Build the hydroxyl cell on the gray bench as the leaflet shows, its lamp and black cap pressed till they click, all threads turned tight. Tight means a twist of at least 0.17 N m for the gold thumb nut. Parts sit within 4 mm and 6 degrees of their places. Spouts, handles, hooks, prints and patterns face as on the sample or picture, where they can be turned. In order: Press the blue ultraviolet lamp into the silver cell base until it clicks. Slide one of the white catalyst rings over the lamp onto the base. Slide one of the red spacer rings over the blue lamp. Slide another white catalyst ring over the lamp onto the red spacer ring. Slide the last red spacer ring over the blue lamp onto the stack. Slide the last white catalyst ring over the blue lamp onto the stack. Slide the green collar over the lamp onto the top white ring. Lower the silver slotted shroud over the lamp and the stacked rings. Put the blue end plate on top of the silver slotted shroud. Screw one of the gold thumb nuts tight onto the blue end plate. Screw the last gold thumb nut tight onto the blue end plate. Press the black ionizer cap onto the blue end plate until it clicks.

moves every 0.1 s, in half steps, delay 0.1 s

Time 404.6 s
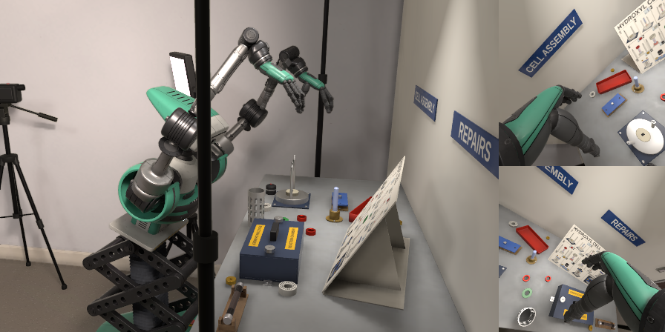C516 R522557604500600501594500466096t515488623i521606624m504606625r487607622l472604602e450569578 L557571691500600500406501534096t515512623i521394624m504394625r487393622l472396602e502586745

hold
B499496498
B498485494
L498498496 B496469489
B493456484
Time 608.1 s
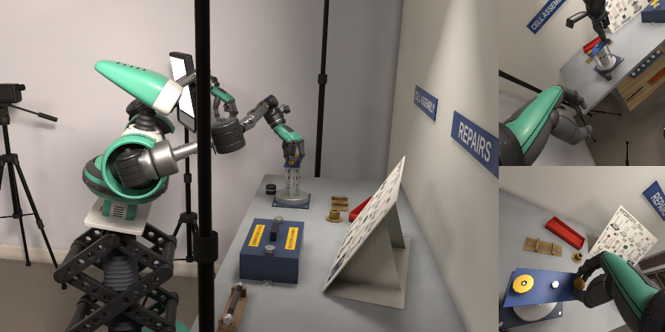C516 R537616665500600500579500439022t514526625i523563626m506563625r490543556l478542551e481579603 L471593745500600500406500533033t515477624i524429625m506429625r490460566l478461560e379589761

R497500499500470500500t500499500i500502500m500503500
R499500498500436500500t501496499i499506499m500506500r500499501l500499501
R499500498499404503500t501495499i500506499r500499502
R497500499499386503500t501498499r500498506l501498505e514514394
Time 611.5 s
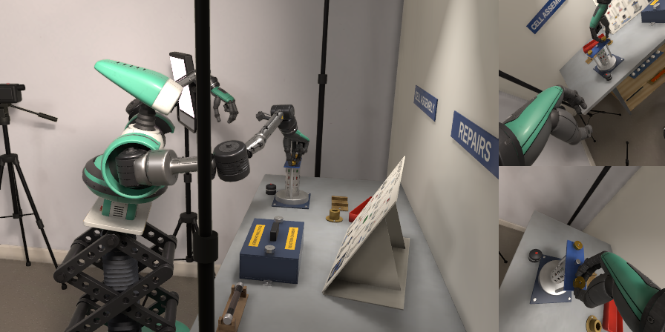C516 R537616665500600500566500575017t511531624i525563625m505564625r490542557l478541551e485589572 L471593745500600500406500533033t515477624i524429625m506429625r490460566l478461560e378588761

R502498499502560499500
R502498499500534500500t510528489i496486495r499501499
Rt513528489
hold
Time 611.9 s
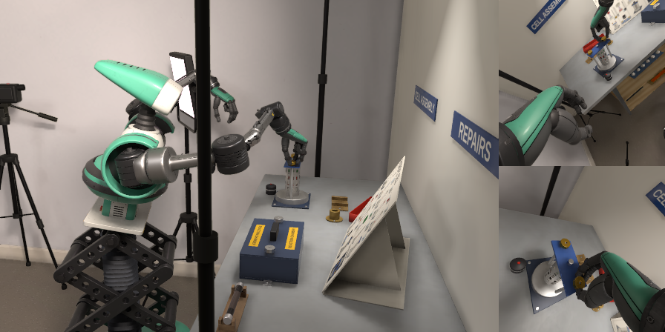C516 R537616665500600500584500554016t509531623i525563625m505562624r490543556l478542551e485586573 L471593745500600500406500533033t515477624i524429625m506429625r490460566l478461560e379588761

R500498500500500500500
R498498501500504500500t513529488i496484494m501489495
R498498501500524500500
R498498501500544500500
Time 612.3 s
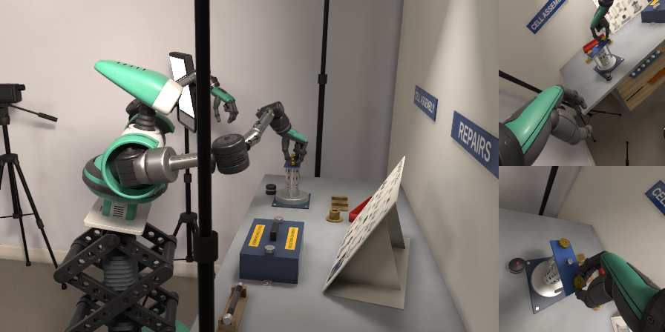C516 R537616664500600500587500549017t510531623i524564625m507562624r490543556l478542551e485586574 L471593744500600500406500533033t515477624i524429625m506429625r490460566l478461560e379588761

R498498501500558500500
R498498501500558500500t515529488e496476535
R496498506500538500500t515529488m499492497
hold
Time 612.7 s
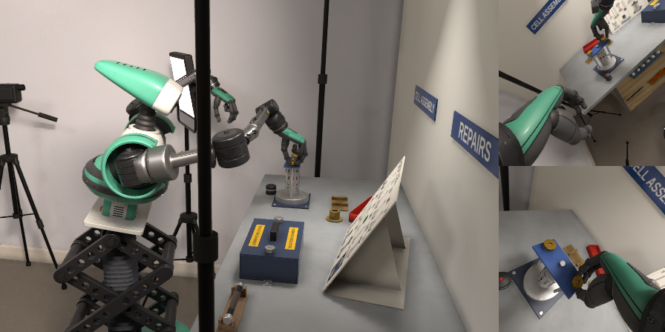C516 R537616664500600500599500517013t510532623i523564625m507558623r490543556l478542551e484582579 L471593744500600500406500533033t515477624i524429625m506429625r490460566l478461560e379588761

hold
Rt516529488i498482494m499495498
hold
Rt509515495i498491497m500498499
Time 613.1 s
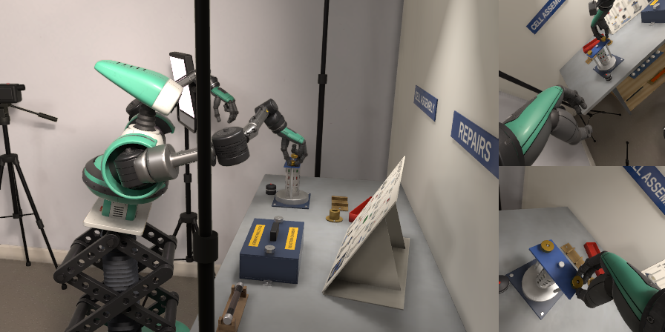C516 R537616663500600500599500515013t510533623i524564625m505557623r490543556l478542551e484582579 L471592744500600500406500533033t515477624i524429625m506429625r490460566l478461560e379588761

Rt500499500i499500500m501500500
Ri499501500m501502500
Rt501498500i500501500m500502500
R496490506500500500500t502499500i500502500m500502500
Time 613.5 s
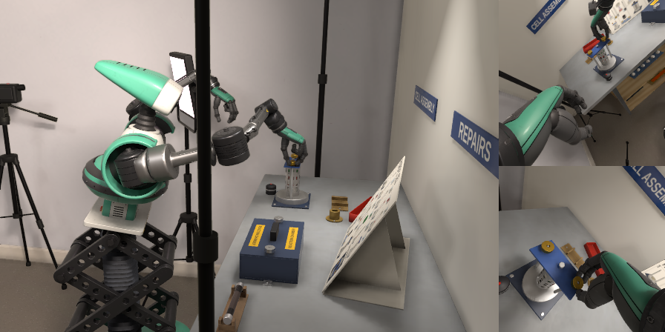C516 R537616664500600500599500515018t508529623i523566626m506560623r490543556l478542551e484582580 L471593744500600500406500533033t515477624i524429625m506429625r490460566l478461560e379588761

R495474504t502499500i500503500m500502500
R497450504t502495500i500505500m500505500r500499501l500499501
R496424502t504489501i500510500m500513501r500499502
R476426500500502500500t504485501i500515500m500518502r500498506l501498505
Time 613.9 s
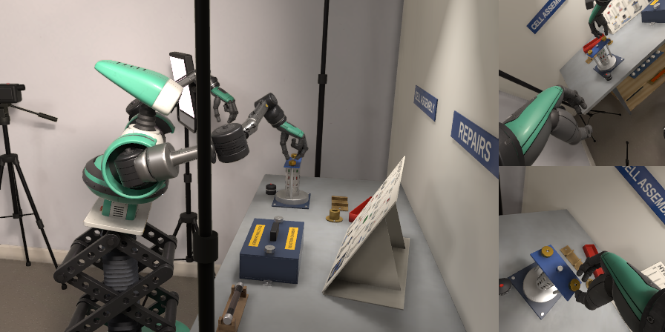C516 R537607665500600500599500515030t511524624i523572626m506567624r490542557l478541551e483578582 L471593745500600500406500533033t515477624i524429625m506429625r490460566l478461560e379588761

R441456501t504489501i500510500r500499504l501499503e490472493
R410492502500502500500i500504500l501499506e493482481
R397512502500502500500r501498503e494486478
R393524504r501498503l501499504
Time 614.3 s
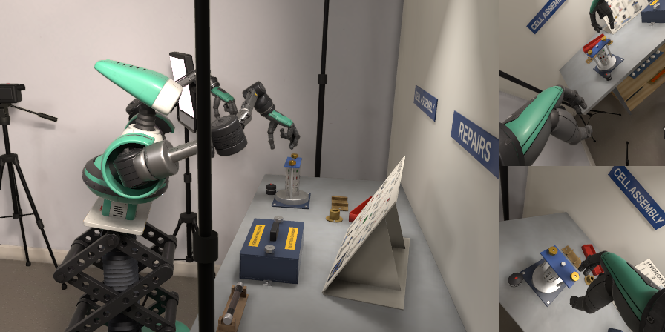C516 R522602666501600500599499514053t515513625i523581626m506581625r490540561l479540557e482574579 L471593745500600500406500533033t515477624i524429625m506429625r490460566l478461560e379588761

R394526505499502503500r500499503l500500502
R403538514499502503500l500500501
R421552530r500501501
R456564547498502501500r500501501
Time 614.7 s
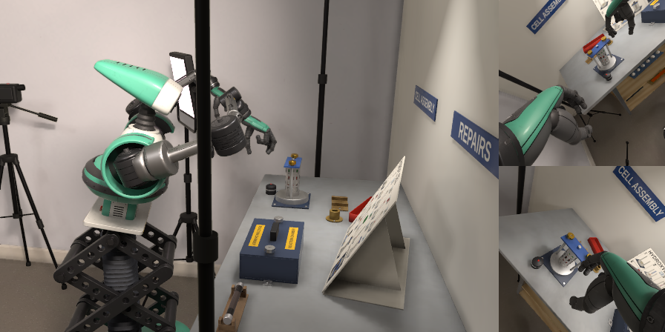C516 R503609669501600500599499513053t515513625i523581626m506581625r490539564l478539559e482575580 L471593744500600500406500533033t515477624i524429625m506429625r490460566l478461560e379588761

R498570561r500501501e506520559
R531568567500504500500r500500501e505526562
R550566569r500500501e502528561
R556564569
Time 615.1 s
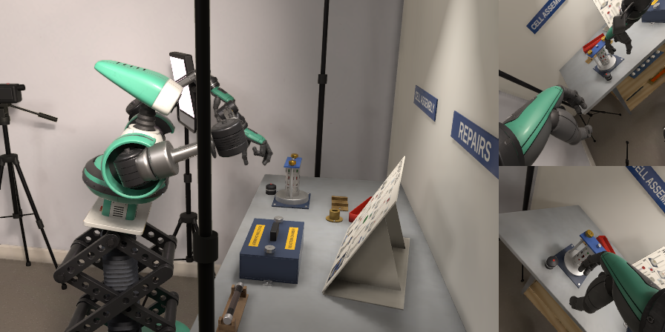C516 R505622680500600499599500511053t515513625i523581626m506581625r490540565l479539559e483578589 L471593745500600500406500533033t515477624i524429625m506429625r490460566l478461560e379588761

R558564568
R554564563502502499500
R549562557
R537556542
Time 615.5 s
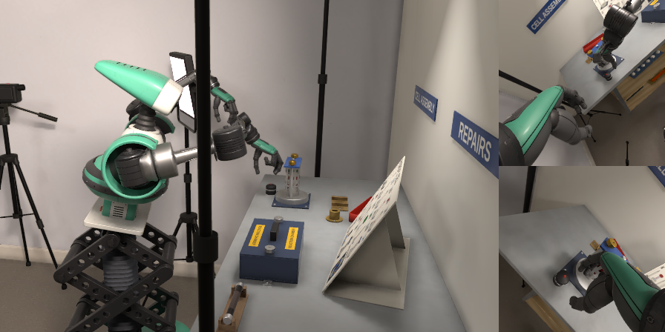C516 R517636694500600500600500509053t515513625i523581626m506581625r490540566l479539559e482587606 L471593745500600500406500533033t515477624i524429625m506429625r490460566l478461560e379589761

R522548523e497538521
R510532507e503536505
Re503520501
hold
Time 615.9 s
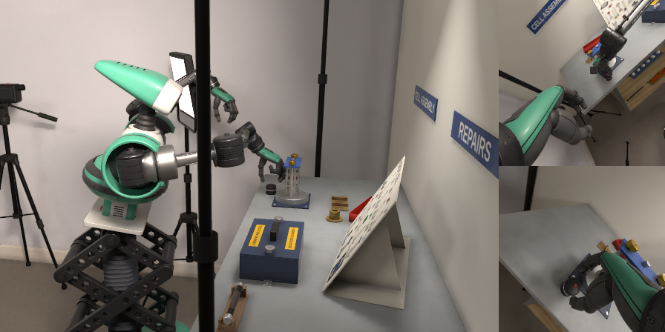C516 R519643697500600500600500509053t515513625i523581626m506581625r490540566l479539559e482593609 L471593745500600500406500533033t515477624i524429625m506429625r490460566l478461560e379588761

R500498500
hold
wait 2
R498510501
R496522502
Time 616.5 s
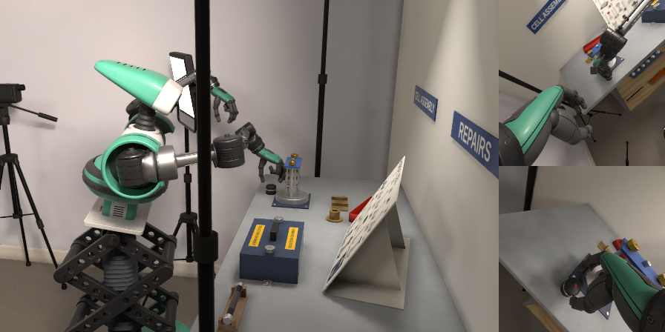C516 R520644697500600500600500509053t515513625i523581626m506581625r490540566l479539559e482594609 L471593745500600500406500533033t515477624i524429625m506429625r490460566l478461560e379588761

R496532502
R498532501
R499528498e502528499
R499524498t500503500i500497500m500497500e502530499
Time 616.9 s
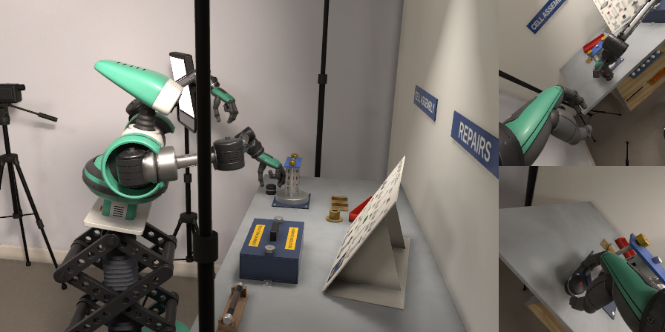C516 R519650698500600500600500509053t515513625i523581626m506581625r490540566l479539559e482598609 L471593745500600500406500533033t515477624i524429625m506429625r490460566l478461560e379588761

R499514498500498500500t500505500i500495500m500495500e502520495
R500504500m500495500
Rt500505500i500495500m500495500
R500500500500502500500t500505500i501494500m500495500
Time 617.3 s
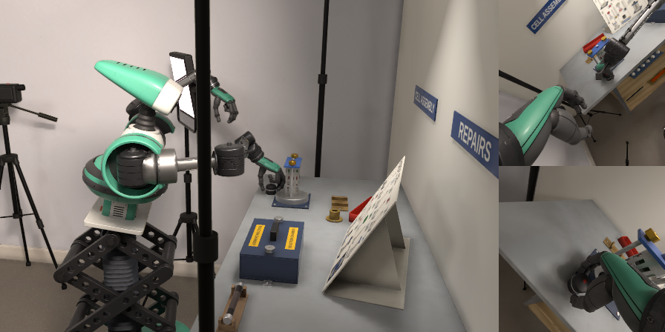C516 R519652697500600500599500510045t515517625i523577626m506576625r490540566l479539559e482600609 L471593745500600500406500533033t515477624i524429625m506429625r490460566l478461560e379588761

Ri501494500m500495500
Rt500505500i500494500m500495500
Rt500500499i500497500m501500500
Rt500505499i499498499m500499499
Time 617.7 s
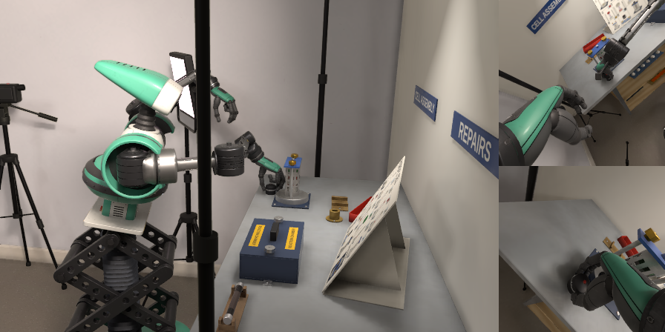C516 R519652697500600500600500509036t515520625i524570626m506571626r490540566l479539559e482600609 L471593745500600500406500533033t515477624i524429625m506429625r490460566l478461560e379588761

Rt501510498i499497499m500497499r500500498l500500498
Rt501514497i499495498m500495498r500500497l501500497
hold
R500488500t501512498i500494499m500494499r500500497l501501497
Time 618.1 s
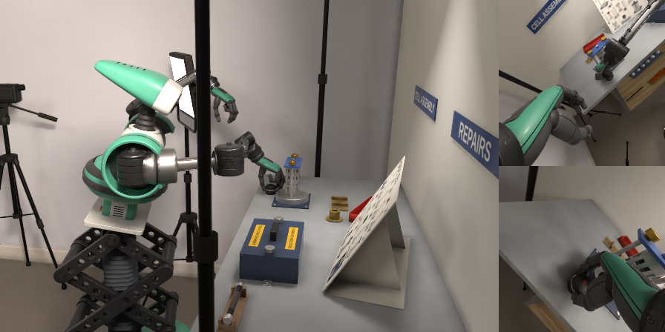C516 R519652697500600500600500509034t515522624i524571625m506571625r490540564l479539557e482600609 L471593745500600500406500533033t515477624i524429625m506429625r490460566l478461560e379588761

R500470500r500500497
R493446490t501511498i499493499l500500498
R481428474m499494498r500500497l500500498
R470416454
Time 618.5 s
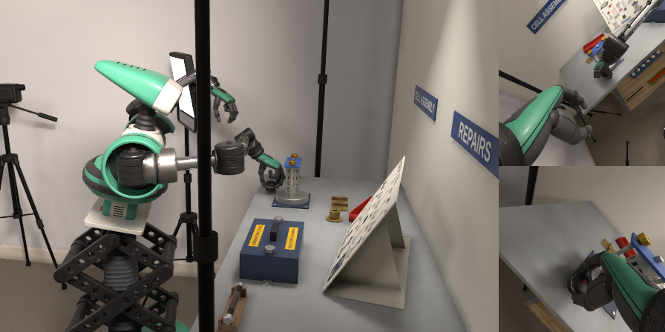C516 R518645696500600500600500510034t515522624i524570625m507571626r490540561l479540555e483596607 L471593745500600500406500533033t515477624i524429625m506429625r490460566l478461560e379588761

R461414441r500501497l500501498e513456443
R458414434e511456438
R455412433e506458442
R455412433r499501499l500501499e502458442
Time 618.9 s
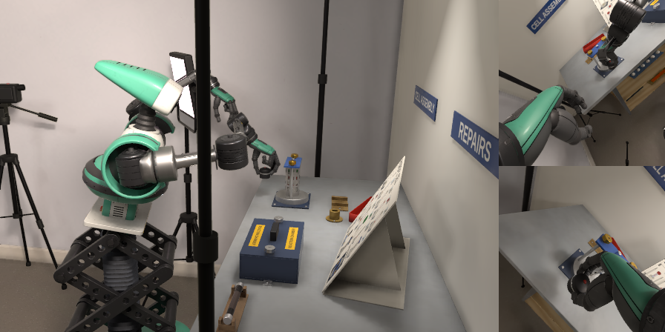C516 R512630686501600501600499510034t515522624i524570625m506571625r491541558l479541552e485590598 L471593745500600500406500533033t515477624i524429625m506429625r490460566l478461560e379589761

R454412431e493436442
R458414429e483416435
R465416426r500501499l500500499e478428435
R494432426e484460432
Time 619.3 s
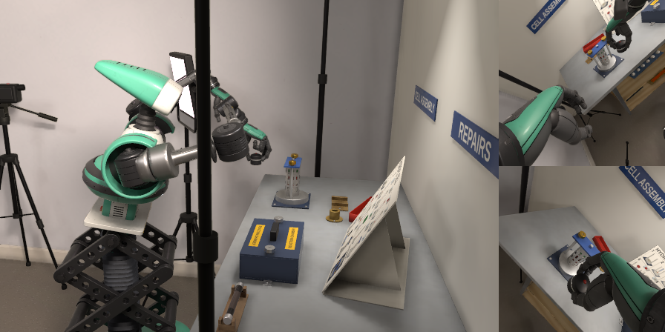C516 R502611671501600501600499510034t515522624i524570625m506571625r490541557l478542552e482574581 L471593745500600500406500533033t515477624i524429625m506429625r490460566l478461560e378588761

R539464429e494496435
R580482458e499506465
R599494504e505510511
R599498546e505502553
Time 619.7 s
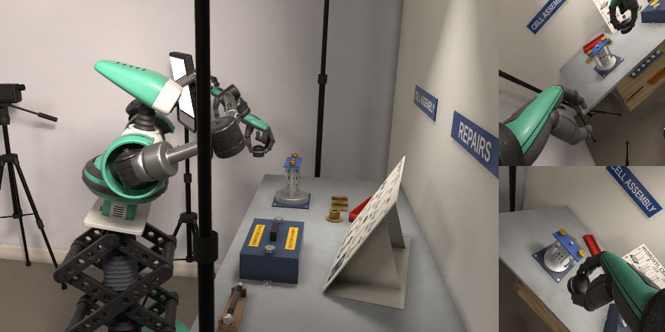C516 R511603660500600500600500510034t515522624i524570625m506571625r490542556l478542551e482575574 L471592744500600500406500533033t515477624i524429625m506429625r490460566l478461560e378588761

R598500567
R594498569
R592500565
R573508552
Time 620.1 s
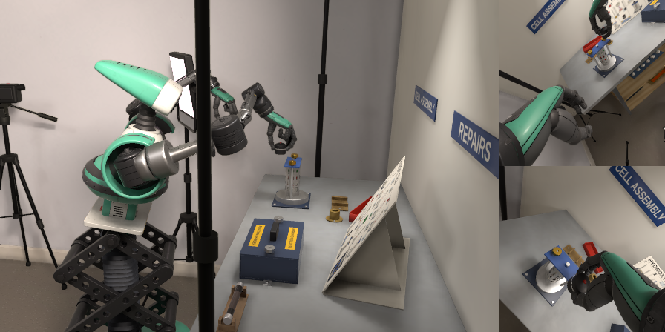C516 R528603670499600500600501510034t515522624i524570625m506571625r490542556l478542551e482575587 L471593745500600500406500533033t515477624i524429625m506429625r490460566l478461560e379588761

R544520532
R518524516
Rt499511498r500501500
R501504502
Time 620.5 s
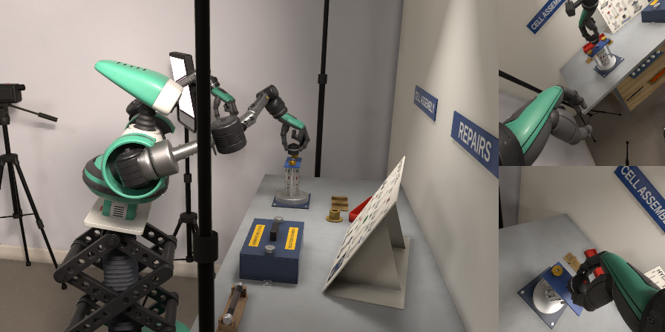C516 R539607678499600500600501510034t515522624i524570625m506571625r490542556l478542551e482578597 L471593745500600500406500533033t515477624i524429625m506429625r490460566l478461560e379588761

hold
hold
hold
R501508502
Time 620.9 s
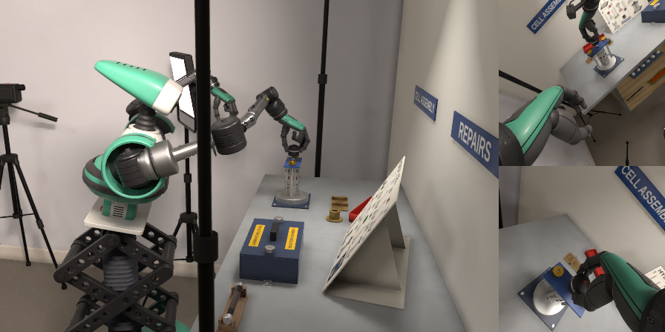C516 R539608678500600500600500510034t514521624i524570625m506571625r490543556l478542551e482578597 L471593745500600500406500533033t515477624i524429625m506429625r490460566l478461560e379588761

R501516502
R501522502t501512498
R501520502
R500520500
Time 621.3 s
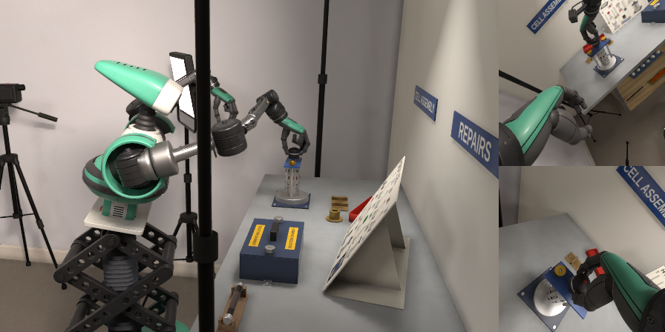C516 R539611678500600500600500510034t514521624i524570625m506571625r490543556l478542551e483580597 L471593745500600500406500533033t515477624i524429625m506429625r490460566l478461560e379588761

R500516500
R502514499
hold
hold
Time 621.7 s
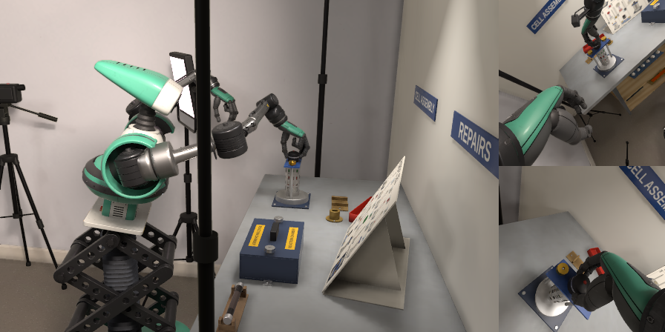C516 R539614678500600500600500510034t514521624i524569625m506570625r490543556l478542551e483581597 L471593745500600500406500533033t515477624i524429625m506429625r490460566l478461560e379588761

R502506499t502516497m500494498
R502514499t503525493i499489497m500489496l501500501e501500497
R502518499t504529491i499487496m500487495e501500497
R504524500t504530491m500488496
R505528502
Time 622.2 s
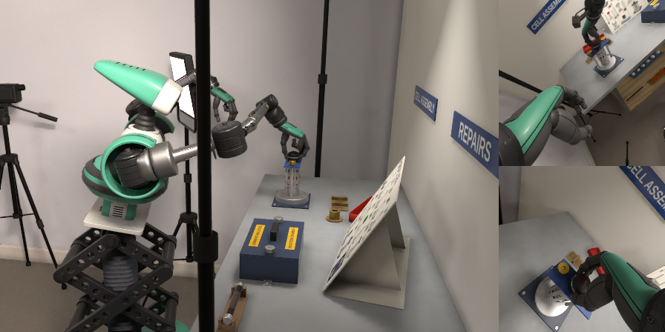C516 R539614678501600500600499510033t514522624i524569625m506570624r490543556l479542551e483581596 L470592744500600500406500533033t515477624i524429625m506429625r490460566l478461560e379588761

R507532501i498487497
R507534501l500500499
hold
hold
